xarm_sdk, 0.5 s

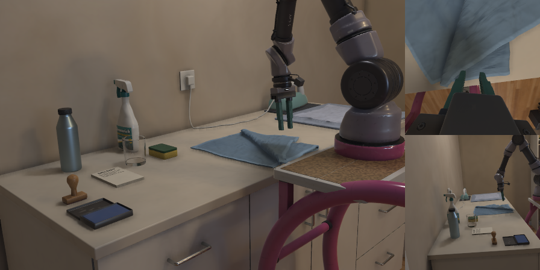R 578 -204 101, -12 2 -99, -25 -97 1, 28. Camera -316 1015 456, 71 -66 -25, -68 -73 -4
arm.set_servo_cartesian([577.9, -203.8, 101.0, 179.4, 6.8, -14.3])
arm.set_gripper_position(302)

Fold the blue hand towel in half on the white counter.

arm.set_servo_cartesian([632.3, -308.6, 96.8, 179.7, 2.7, -24.0])
